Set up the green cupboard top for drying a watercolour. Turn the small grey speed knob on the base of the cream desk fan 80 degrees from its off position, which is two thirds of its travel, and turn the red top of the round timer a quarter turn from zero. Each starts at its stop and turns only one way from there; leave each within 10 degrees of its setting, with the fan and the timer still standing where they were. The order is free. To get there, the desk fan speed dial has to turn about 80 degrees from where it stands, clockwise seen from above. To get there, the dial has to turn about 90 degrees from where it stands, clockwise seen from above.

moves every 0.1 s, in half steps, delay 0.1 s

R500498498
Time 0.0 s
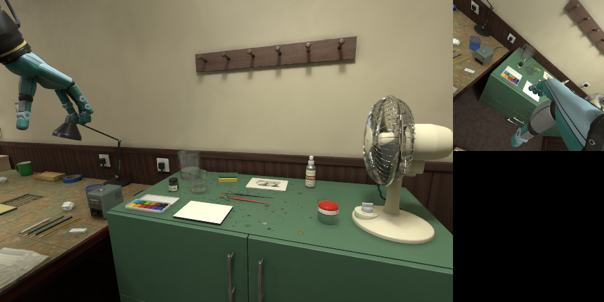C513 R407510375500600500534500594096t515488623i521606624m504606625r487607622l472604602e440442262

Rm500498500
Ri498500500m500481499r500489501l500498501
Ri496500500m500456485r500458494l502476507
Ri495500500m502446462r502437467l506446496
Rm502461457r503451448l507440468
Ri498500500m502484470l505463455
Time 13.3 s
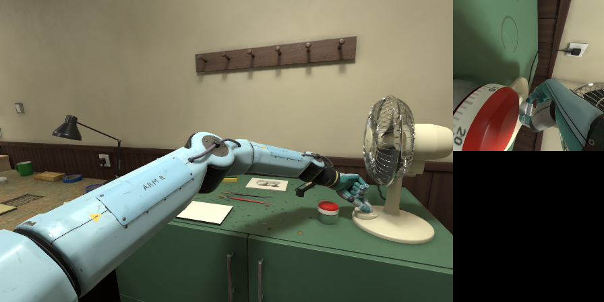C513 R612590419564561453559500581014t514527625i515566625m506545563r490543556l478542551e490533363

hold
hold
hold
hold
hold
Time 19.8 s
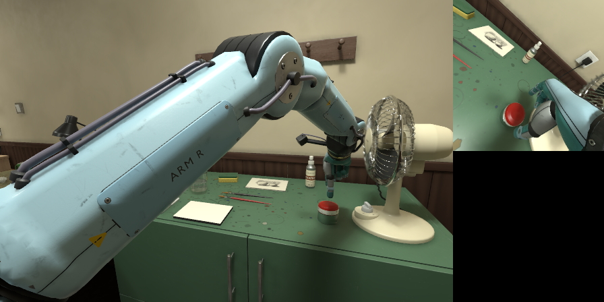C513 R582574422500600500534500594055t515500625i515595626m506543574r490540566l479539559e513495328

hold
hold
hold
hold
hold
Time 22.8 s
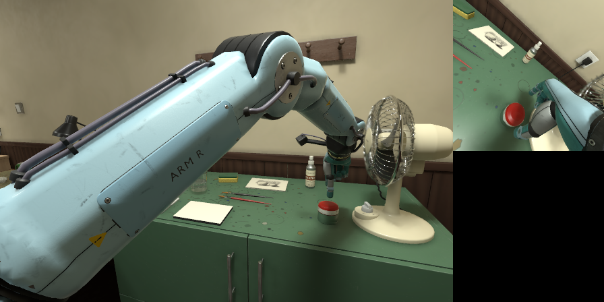C513 R582574422500600500534500594055t515500625i515595626m506543574r490540566l479539559e513495328

hold
hold
hold
hold
hold
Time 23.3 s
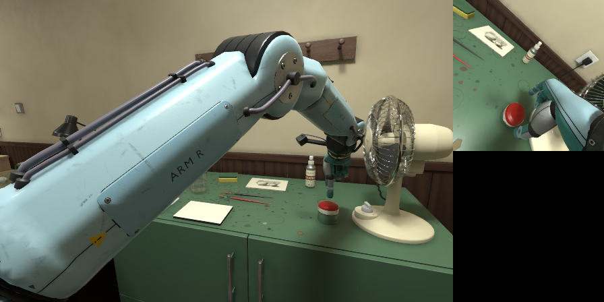C513 R582574422500600500534500594055t515500625i515595626m506543574r490540566l479539559e513495328

hold
hold
hold
hold
hold
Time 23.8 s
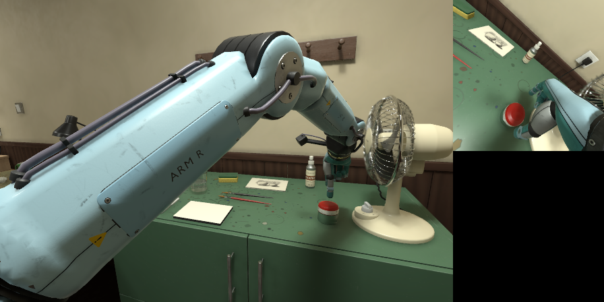C513 R582574422500600500534500594055t515500625i515595626m506543574r490540566l479539559e513495328

hold
hold
hold
hold
hold
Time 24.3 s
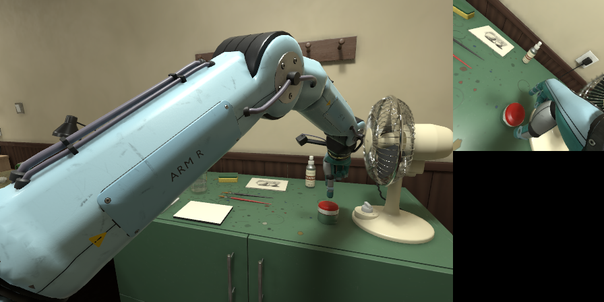C513 R582574422500600500534500594055t515500625i515595626m506543574r490540566l479539559e513495328

hold
hold
hold
hold
hold
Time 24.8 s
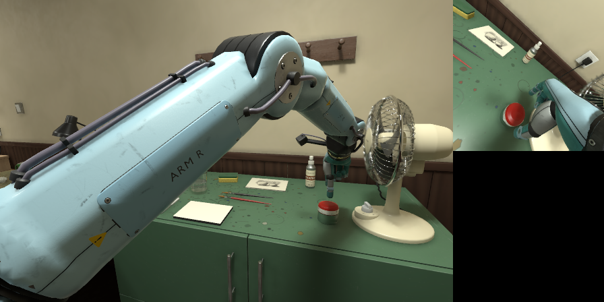C513 R582574422500600500534500594055t515500625i515595626m506543574r490540566l479539559e513495328

hold
hold
hold
hold
hold
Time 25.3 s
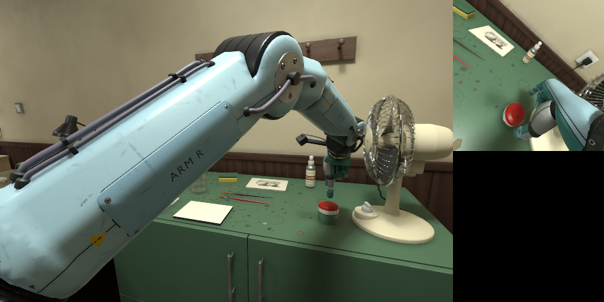C513 R582574422500600500534500594055t515500625i515595626m506543574r490540566l479539559e513495328

hold
hold
hold
hold
hold
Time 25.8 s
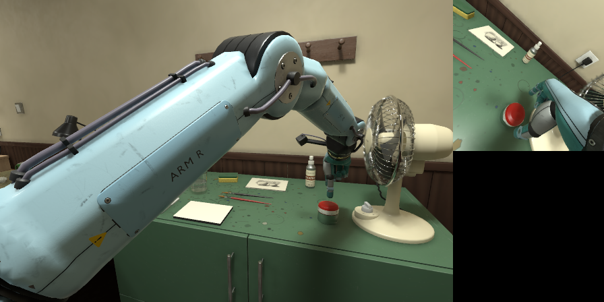C513 R582574422500600500534500594055t515500625i515595626m506543574r490540566l479539559e513495328

hold
hold
hold
hold
hold
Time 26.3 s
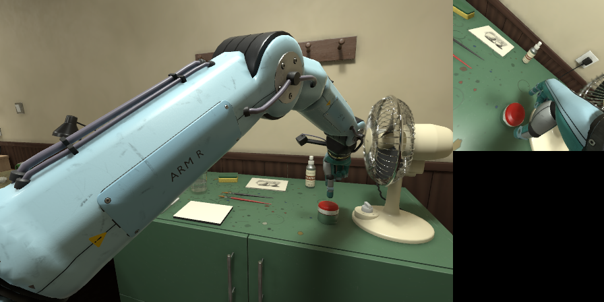C513 R582574422500600500534500594055t515500625i515595626m506543574r490540566l479539559e513495328

hold
hold
hold
hold
hold
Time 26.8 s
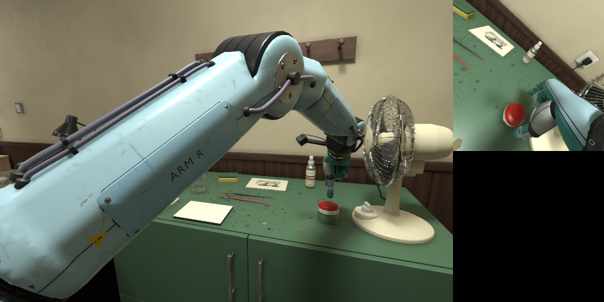C513 R582574422500600500534500594055t515500625i515595626m506543574r490540566l479539559e513495328

hold
hold
hold
hold
hold
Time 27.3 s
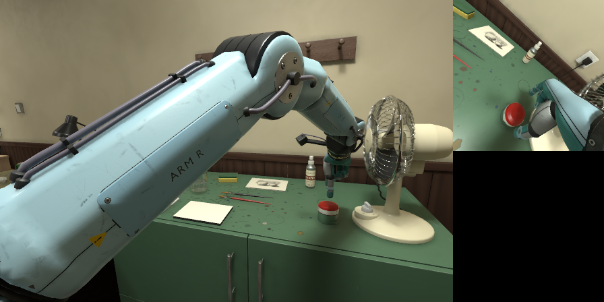C513 R582574422500600500534500594055t515500625i515595626m506543574r490540566l479539559e513495328

hold
R498516498
R498538498
R498560498
R498568498
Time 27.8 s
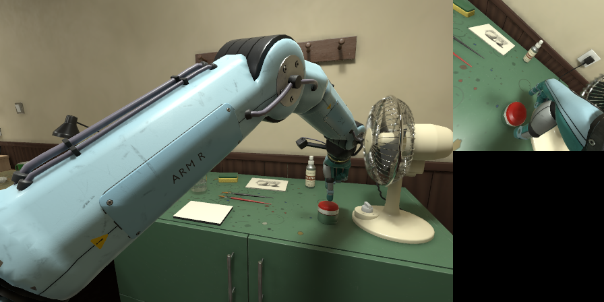C513 R582578422500600500534500594055t515500625i515595626m506543574r490540566l479539559e514496329

R498562498
R498548498
R498530498
R498516498
hold
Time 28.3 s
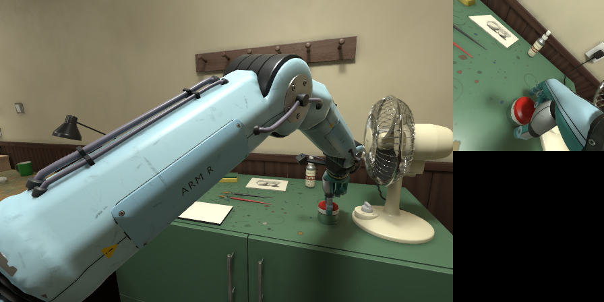C513 R582589421500600500534500594055t515500625i515595626m506543574r490540566l479539559e516501329

hold
hold
hold
hold
hold
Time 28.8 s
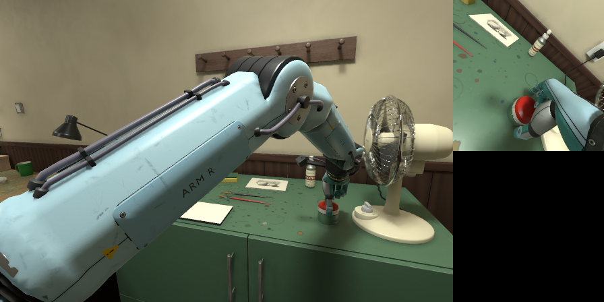C513 R582590421500600500534500594055t515500625i515595626m506543574r490540566l479539559e517501329

hold
hold
hold
hold
hold
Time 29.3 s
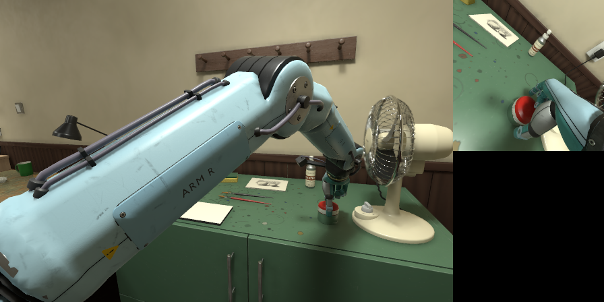C513 R582590421500600500534500594055t515500625i515595626m506543574r490540566l479539559e517501329

hold
hold
hold
hold
Rt500504500i500497500
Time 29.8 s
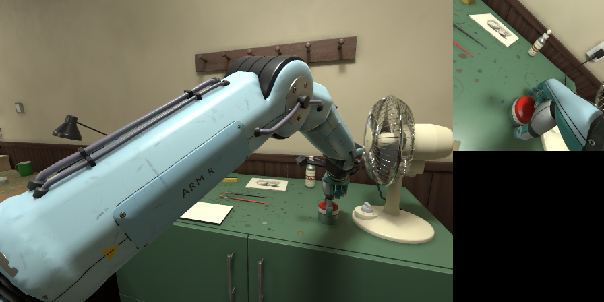C513 R582590421500600500534500594055t515500625i515595626m506543574r490540566l479539559e517501329

Rt500507500i500493500
Rt500510500i500491500
Rt500510500i500490500
Rt500510500i500490500
Rt500500499i501500500
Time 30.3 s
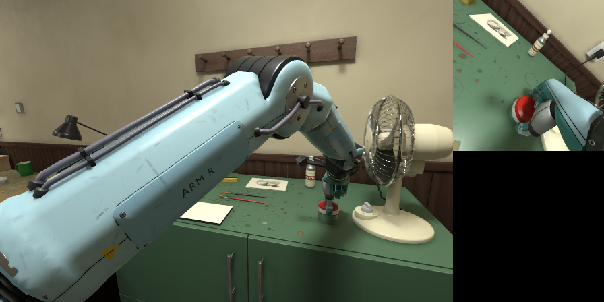C513 R582590421500600500534500594039t515510625i515584626m506543574r490540566l479539559e517501329

Rt501511499i502490499m500500498r500500498l500500499
Rt501523497i502477497m500500497r500500497l500500497
Rt502530495i502471495m500500497r500500497l501500497
Rm500500497r500500497
R498500500t503534492i504468492m500500497r500500497l501501498
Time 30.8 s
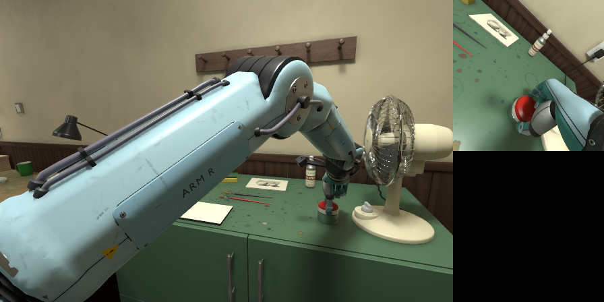C513 R582590421500600500534500594036t515512624i515582626m506543571r490540563l479539557e517501329

R498506500500502500500i504468492m500500497r500500497l500500498
R498508500500510500500m500500497r500500497l500500498
R498510500500520500500t503533493m500500497r500500497l500500498
R496510497500540500500
R496510497500558500500i502469493m500500497r500501498l500501498
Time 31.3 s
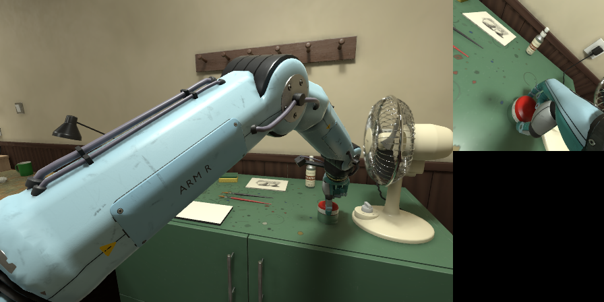C513 R583590422500600500540500592036t515511624i516581625m506543566r490540559l479540553e516501330

R496510497498576500500
R496512497498586500500
R496510497498592500500t505534493m500501499r499501499l500501499
R496510497500596498500
R498510498498598498500
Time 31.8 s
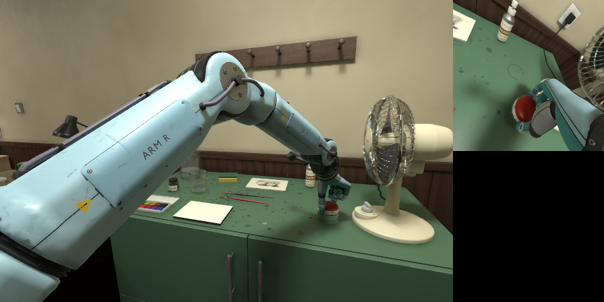C513 R583590421499600500581501558036t515511624i516581625m506544563r490541557l478541551e497499346

R496508497498598498500m500501500r500501499
R496508499498598498500
R496508499498596498500
R496508499498586498500
R496508499498574498500
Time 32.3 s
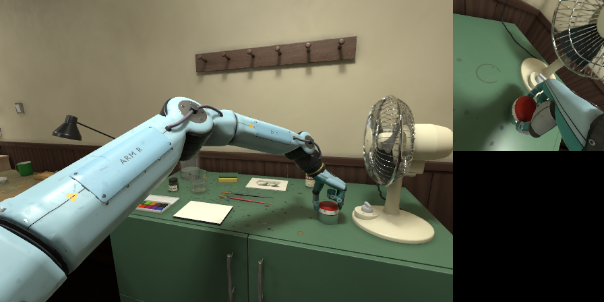C513 R583590421499600501600501495037t516511624i515581625m506545563r490542556l478541551e480516363

R496508497498558500500
R496508497498542500500
hold
R496508499
hold
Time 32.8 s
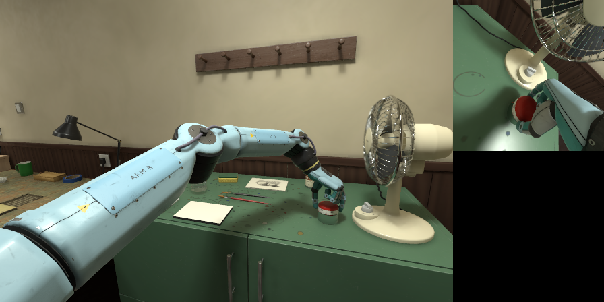C513 R583590421500600500593500463037t515512624i515581625m506545563r490542556l478541551e485528365

hold
R496508499500502500500
hold
hold
hold
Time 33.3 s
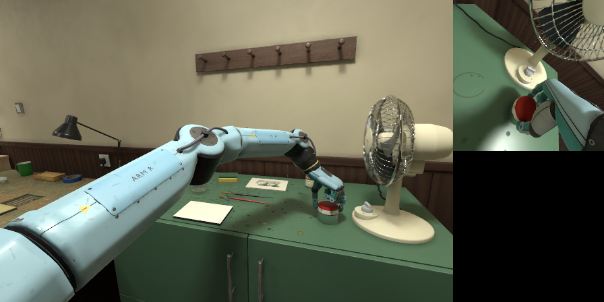C513 R583590421500600500592500462037t515512624i515581625m506545563r490542556l478541551e486529365

hold
hold
hold
hold
R496508497
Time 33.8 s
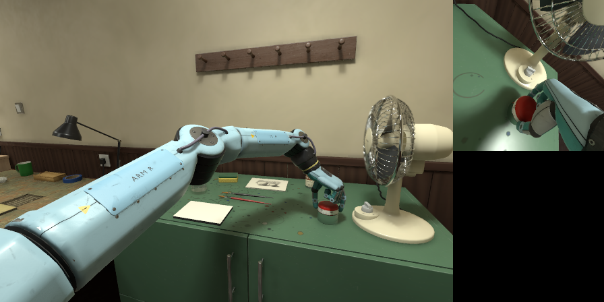C513 R583590421500600500592500462037t515512624i515581625m506545563r490542556l478541551e486529365

hold
hold
hold
hold
hold
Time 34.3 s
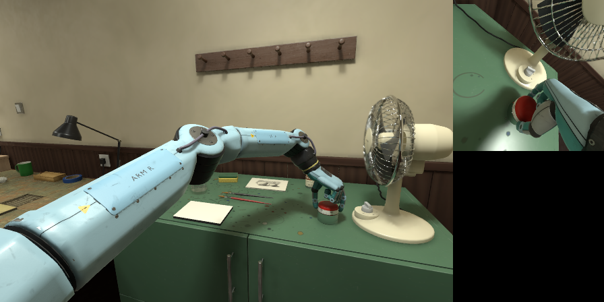C513 R583590421500600500592500462037t515512624i515581625m506545563r490542556l478541551e485529365

R496506499t502519498i501482498
R496502499t500502500i500498500
R498496500t500499500i500501500
R498486498
R498468498t500499500
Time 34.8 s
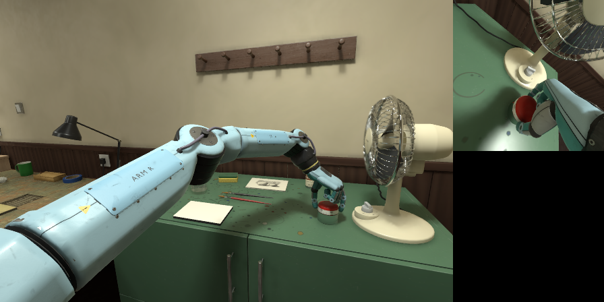C513 R583590422500600500592500462040t515510624i515584625m506545563r490542556l478541551e485529365

R496448497t500499500i501500500
R493426493t500496500i500503500
R486412484t500493500i500507500m500499505r500500503l500500503
R470400469t500491500i499510500m500500506r500499504l500499503
R456398453t501491500i500510500m500500506r500500505l501498506e421406503
